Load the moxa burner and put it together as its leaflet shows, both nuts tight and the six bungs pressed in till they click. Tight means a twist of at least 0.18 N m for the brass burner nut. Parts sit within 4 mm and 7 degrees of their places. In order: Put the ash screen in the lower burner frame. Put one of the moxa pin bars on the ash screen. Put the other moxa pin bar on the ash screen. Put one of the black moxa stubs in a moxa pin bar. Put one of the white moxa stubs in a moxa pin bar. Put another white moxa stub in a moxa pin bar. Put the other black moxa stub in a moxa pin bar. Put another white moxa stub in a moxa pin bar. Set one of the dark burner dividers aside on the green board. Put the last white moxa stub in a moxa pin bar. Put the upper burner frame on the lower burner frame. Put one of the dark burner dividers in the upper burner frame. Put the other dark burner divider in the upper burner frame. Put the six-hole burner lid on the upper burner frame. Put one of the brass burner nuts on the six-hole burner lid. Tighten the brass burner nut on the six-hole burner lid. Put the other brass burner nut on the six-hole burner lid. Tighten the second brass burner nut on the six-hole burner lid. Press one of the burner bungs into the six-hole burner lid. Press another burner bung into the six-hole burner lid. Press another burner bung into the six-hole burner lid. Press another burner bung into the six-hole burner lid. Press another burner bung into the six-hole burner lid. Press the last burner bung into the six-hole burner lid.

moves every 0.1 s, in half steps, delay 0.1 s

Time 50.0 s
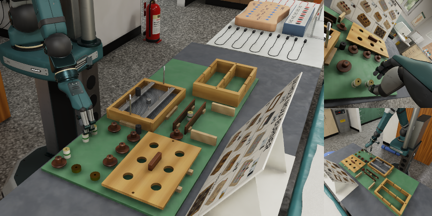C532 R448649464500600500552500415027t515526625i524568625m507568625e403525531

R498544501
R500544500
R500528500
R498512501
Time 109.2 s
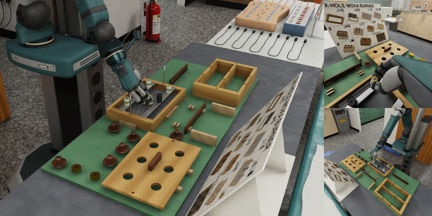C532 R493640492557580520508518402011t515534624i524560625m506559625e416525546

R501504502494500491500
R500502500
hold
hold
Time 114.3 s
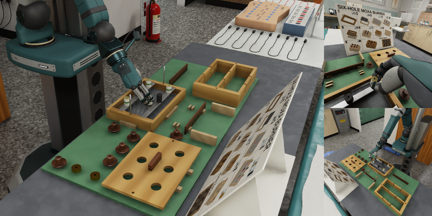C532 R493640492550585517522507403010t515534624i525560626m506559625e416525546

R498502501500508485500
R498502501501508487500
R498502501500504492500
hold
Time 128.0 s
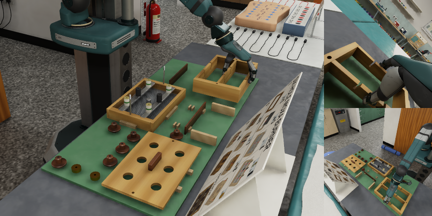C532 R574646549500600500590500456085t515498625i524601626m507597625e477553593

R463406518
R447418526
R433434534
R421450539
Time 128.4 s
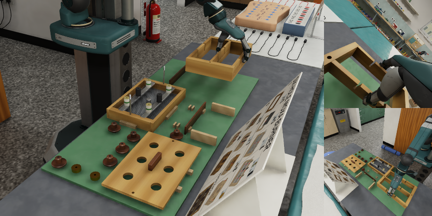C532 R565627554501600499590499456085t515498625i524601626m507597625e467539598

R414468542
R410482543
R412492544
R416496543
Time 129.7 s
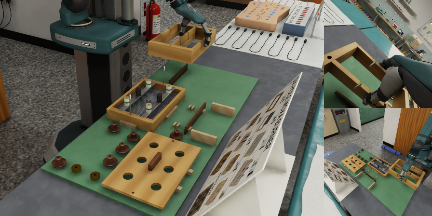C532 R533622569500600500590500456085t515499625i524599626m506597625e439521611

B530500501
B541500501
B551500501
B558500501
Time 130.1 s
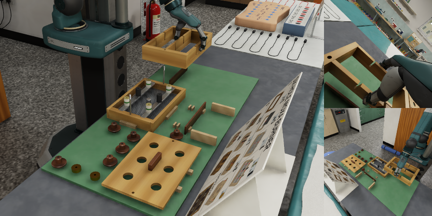C532 R527622557500600500590500456085t515499625i524599626m506597625e434521601

B562500501
B564500501
B565500501
B562500501
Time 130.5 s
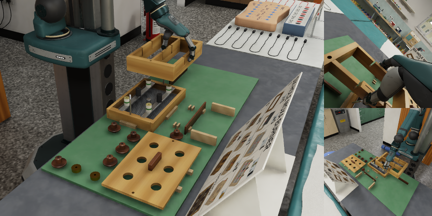C532 R515622533500600500590500456085t515499625i524599626m506597625e422521578

B556500501
R501498502501500502500 B548500502
B538500501
B527500500
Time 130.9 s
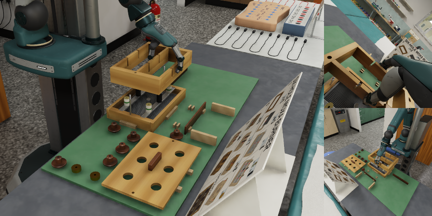C532 R505622512500600500590500457085t515499625i524599626m506597625e411521556

Rt500531499i500489502m500483499 B515500500
hold
hold
R501496502
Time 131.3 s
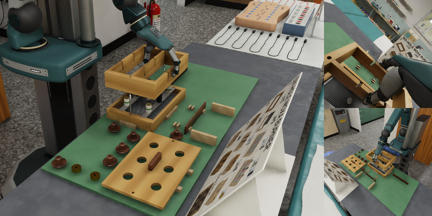C532 R502622508500600500590500457085t515499624i524599626m507597625e408521549

hold
hold
hold
R497502503502502501500
R495508503504504501500
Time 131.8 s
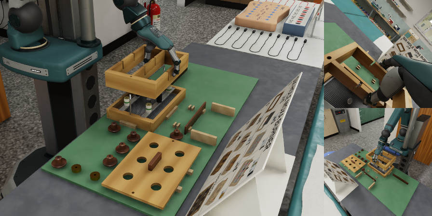C532 R502622508500600500590500457085t515499624i524599626m507597625e408521549

hold
hold
hold
R498504501
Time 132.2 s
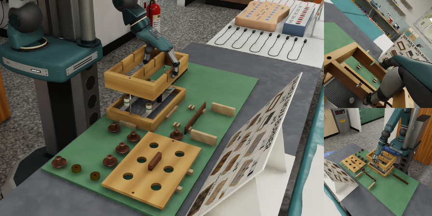C532 R502623508500600502589501455085t515499624i524599626m507597625e408521549

R499510502
R499512502
R498512501
R498510501
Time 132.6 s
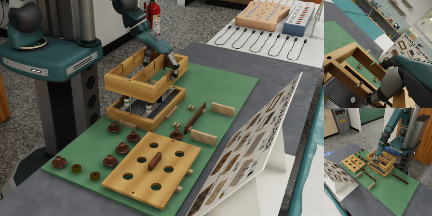C532 R502626509500600502589501455085t515499624i524599626m507597625e409521549

R500508500t502531500i499490503m499483500
R500504500
hold
hold
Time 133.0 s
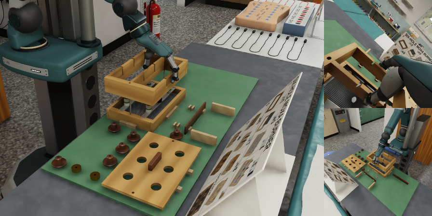C532 R502628508500600502589501455087t515498625i524603625m506597626e411522548

R498518501
R498538501
R498548501
R498548499
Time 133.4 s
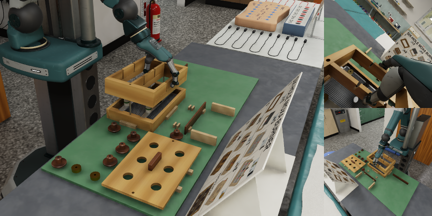C532 R502633509500600501589501455087t515498625i525603625m506596626e413523547

R498548501i499483503m500485499
R498538501
R498524501
R498514501500500500500t502524501i499490502m500488499
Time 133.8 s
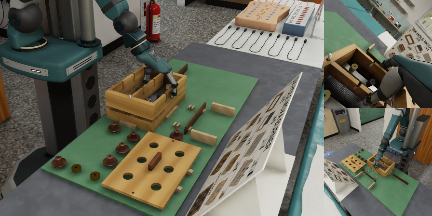C532 R502642508500600502589501455085t515498625i524600626m506597626e419526544

R498506499t500508501i500498501m500496500
R498502499t500499500i500502500m500501500
Rt500497500i500502499m500503500
Rt500496500i500501500m500505500
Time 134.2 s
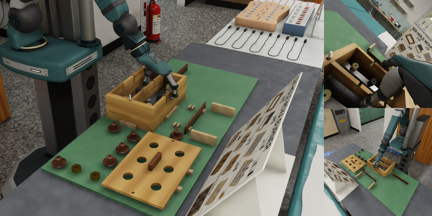C532 R502643509500600501589500455090t514496624i524604625m507598626e420527544

Rt501494499m500507500
Rt501494499i500501500m500505500
Rt501495499
Rt500499500i500501500
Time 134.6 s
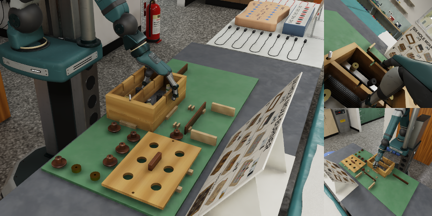C532 R502643508500600502589501455096t515489623i524606624m507605626e420527544

hold
R500496500
R498478501
R500458500t500506501i500499500m500495499
R509452494t500513501m500489499
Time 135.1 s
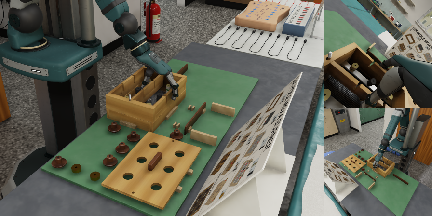C532 R502642508500600502589501455096t515489623i524606624m507605626e419526544

R521460486t500513501m500489500
R540478471500502500500t500510500i500503499m500488500
R559492457m500488500
R572500450t500503498m500488500
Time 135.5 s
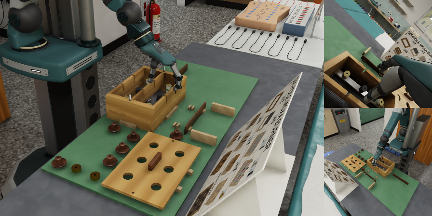C532 R506634505500600502589501454079t515503626i524602626m507592625e417525544

R577502447498500499500t500509499m500488500
R575506447498500499500t500512500m500488500
R568514451t500512500m500488500
R548534464t500511500m500488500
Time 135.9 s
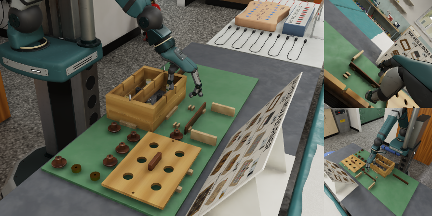C532 R522634494499600501589501454065t515511624i524604625m507577625e429534538

R527552478t500509500m500490500
R512556491t500508500m500495500
R503546497t500508500m500497500
R500526500499500498500t500508500m500498500
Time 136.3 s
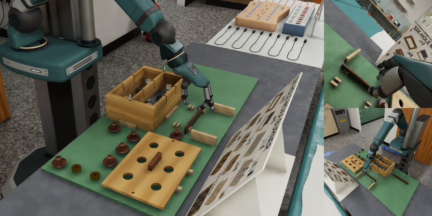C532 R530644489499600500589501454047t515522624i524604625m507565625e437542533

Rt500502499i500496501m500496499
Rt501512496i500489502m499491496
R498500501t500501500i500491500m500501500
Rt500498501i500496498m500503501
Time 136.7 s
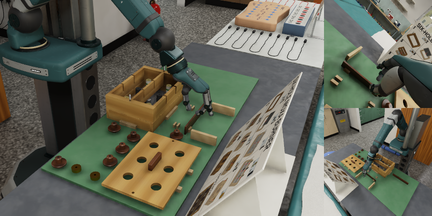C532 R530647489500600500589500454034t516530623i523597627m506560624e438544532

Rt499496502
Rt500500501i500494499
Ri500489500
Rt500501500i500488500
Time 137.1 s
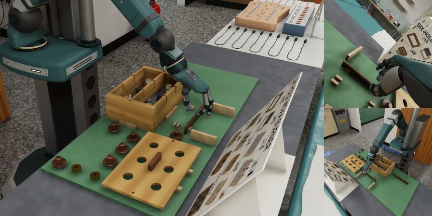C532 R530647489500600500589500454032t515530624i523591625m506563625e438544532

Ri500489500
Ri500488500
Ri500488500
Ri500488500
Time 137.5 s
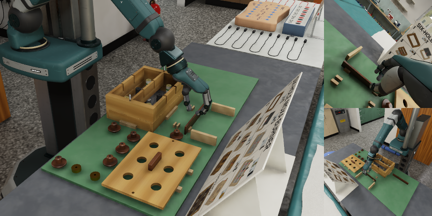C532 R530647489500600500589500454024t515531624i523576626m506563625e438544532

Rt500507498i500498499m500496499
R500508500t499500500i500495500m500500501
R500528500t500506498i500496499m500497499
R500542500t500497501i500499500m500502500
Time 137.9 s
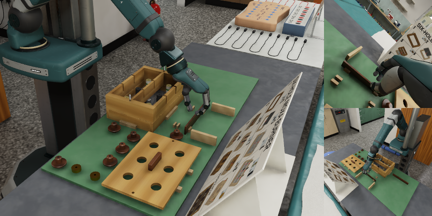C532 R530648489500600500589500454015t515534623i523567625m506561625e439544532

R500538500i500498500m500502500
R500524500
R500512500
hold
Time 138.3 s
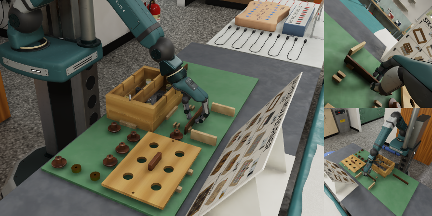C532 R530655489500600500589500454016t515532624i523563625m506563625e441548531

hold
Rt500505500i500495500m500495500
hold
Ri500495500m500495500
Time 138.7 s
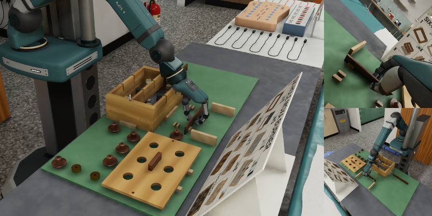C532 R530656489500600500589500454012t515533624i524560625m506561625e442548530

Rt500504500i500495500m500495500
Rt500504500i500495500m500495500
Rt500504500i500495500m500495500
Rt500501500i500497500m500499500
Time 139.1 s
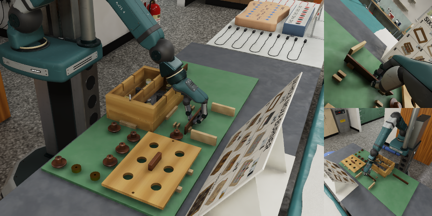C532 R530656489500600500589500454003t515537625i524555626m506555626e442548530

Rt500505498i500498499m500499499
Rt501507497i499498498m500498498
hold
R498490501t501508498i499495499m499496499
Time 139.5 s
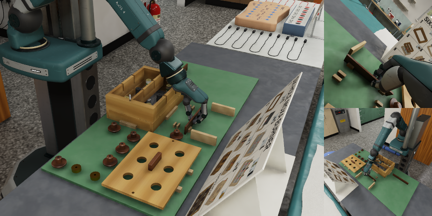C532 R530656489500600500589500454002t515538624i524555625m507555625e442548530

R498466501
R495440497499502498500t500507499
R490416492501504498500
R481406484501508498500
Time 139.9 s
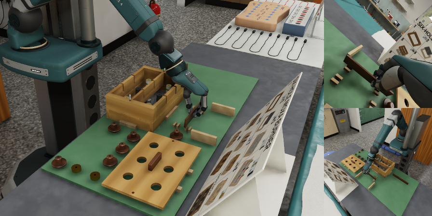C532 R529647488501600500588499453001t515538625i524554626m506555626e439544532

R466406474503514495500
R451418463507520494500
R436436453508528492500
R427456445508532490500
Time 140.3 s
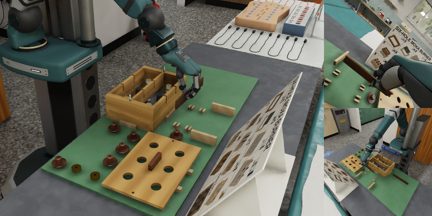C532 R521628482505600503581497442001t515538625i524554626m506555626e428535534

R424472441507532488500
R424486441507532488500
R423496442508532490500
R422500440507534488500
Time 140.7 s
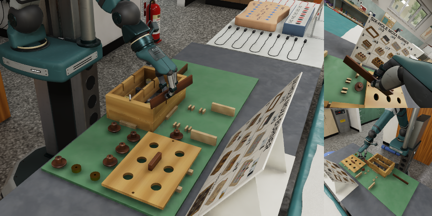C532 R506623470516599506564494424001t515538625i524554626m506555626e418528534

R423500442507534488500
R423500442505532488500
R423500444505532488500
R430500448503530489500
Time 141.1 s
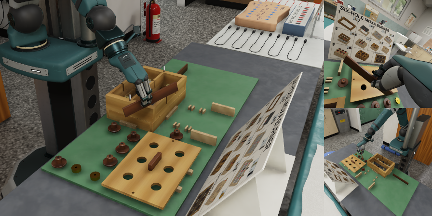C532 R490623458527596506543493410001t515538625i524554626m506555626e411526533

R446500459502522491500
R462502473500516494500
R480500487
R492500494500502500500
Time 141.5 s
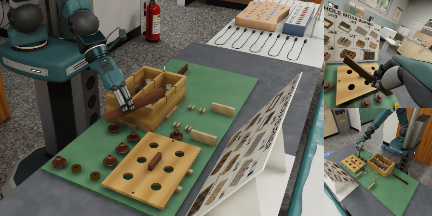C532 R480623451534594503528493404001t515538625i524554626m506555626e407525532

hold
hold
B499500500
B494500500
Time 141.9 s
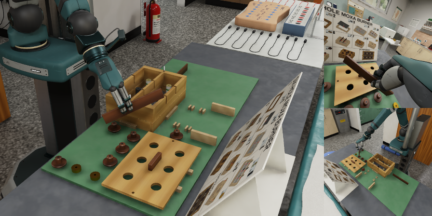C532 R480623451534594503528493404001t515538625i524554626m506555626e406525532

B486500500
R501498504 B477500500
B469500500
Rt502508497m500496498 B461500500
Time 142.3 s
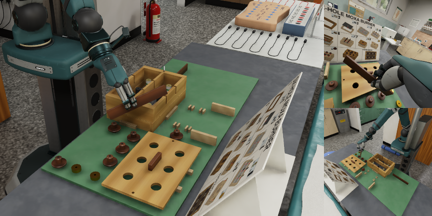C532 R483623457534594503528493404001t515538625i524554626m506555626e409525537

B454500499
B448500499
B443500499
B438500499
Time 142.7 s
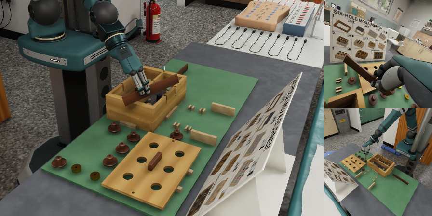C532 R492623475534594503528493404001t516538625i524554626m506554626e417525554

B434500499
B432500500
B430500500
B429500499
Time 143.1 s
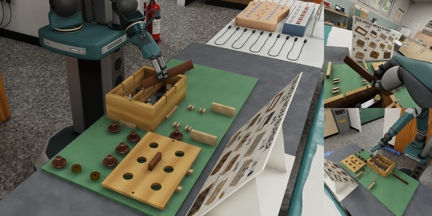C532 R505623501534594503528493404001t516538624i524554626m506554626e430525579

B429500499
B431500499
B434500499
B437500499
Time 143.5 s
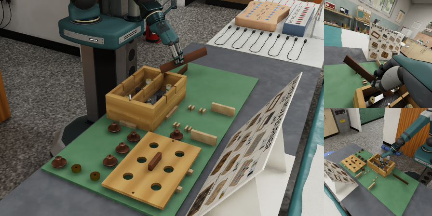C532 R518623528534594503528493404001t516538624i524554626m506554626e443525606

B441500499
B446500499
B453500500
B460500500
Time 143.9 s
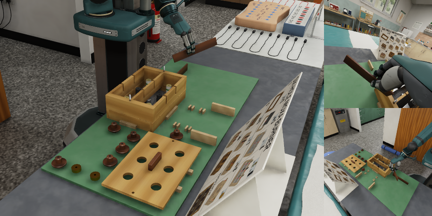C532 R529623550534594502528493404001t516538624i524554626m506554626e455525629

B467500500
B475500499
B484500500
B492500500
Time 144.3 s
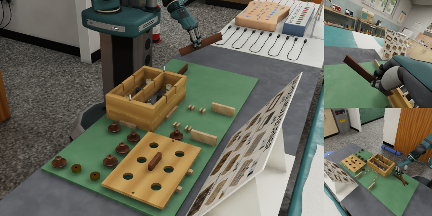C532 R535623562534594502527493404001t516538624i524554626m506554626e461525643

hold
hold
R484496488501506498500
R468494471501514496500
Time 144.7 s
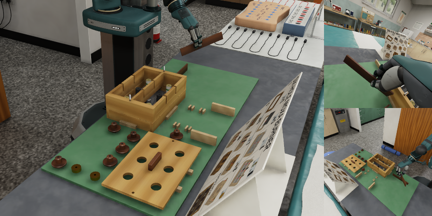C532 R535623562534594502527493404001t516538624i524554626m506554626e462525644

R448494452502522491500t500507498i499495498
R432496437503528489500
R422498432503532487500
R417500429500532485500
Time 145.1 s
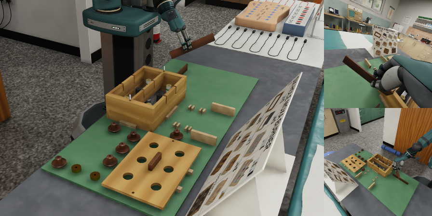C532 R523621551540592498509494401001t515538625i524553626m506554626e459525642

R417502429500532485500
R416502427501532487500
R416502427501532487500
R416500427500532485500
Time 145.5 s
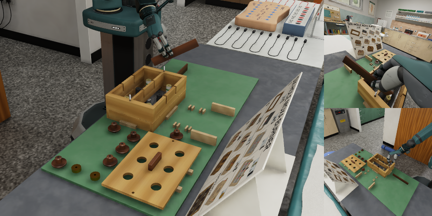C532 R507621536548587488485495401001t515538625i524553626m506554626e456526637

R417502429498530486500
R416502427498530486500
R417504429498528486500
R420504434498526486500
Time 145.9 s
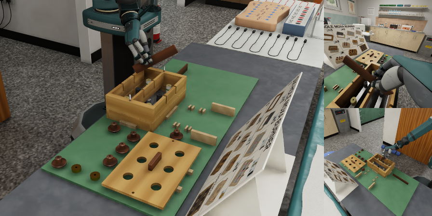C532 R490622520554581477462498407001t515538625i524553626m506554626e452530630

R437506449497520490500
R455506464498514492500
R474504480
hold
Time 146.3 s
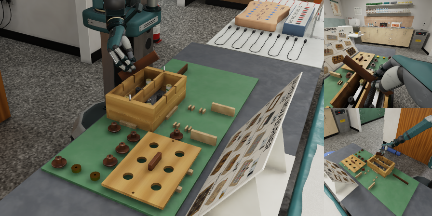C532 R479623510556577468450500413001t515538625i524553626m506554626e449533624

R496500499498500501500
hold
Rt502508497
hold
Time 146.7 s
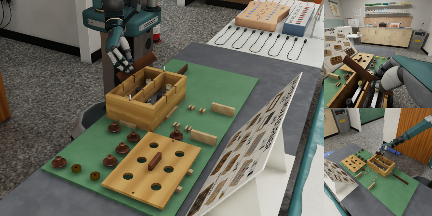C532 R478623509555577468450499413001t515538625i524553626m506554626e448534623

R499506502504500501500
R499512502
R500510500504500499500
R499508498
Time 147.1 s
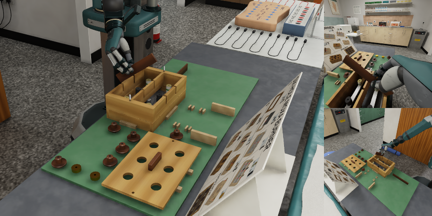C532 R478625510555578469450501413001t515538624i524553626m506554626e448534623

R501506502500500500500
R502504506
R501502502
R497504497
